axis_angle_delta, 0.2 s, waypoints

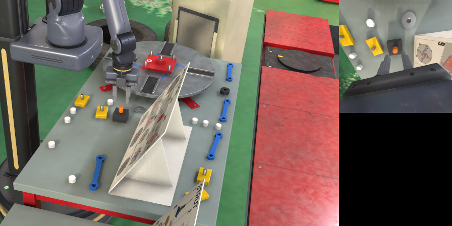R 352 -226 87, 1 0 -100, 99 17 1, 32. Base. Camera 710 -1619 1011, -11 82 -56, 98 19 9

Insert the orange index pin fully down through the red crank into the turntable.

position: 0.0 0.3 -3.2; rotation: 0.43 0.73 0.53 0.5
base: 0.0 0.1 0.0
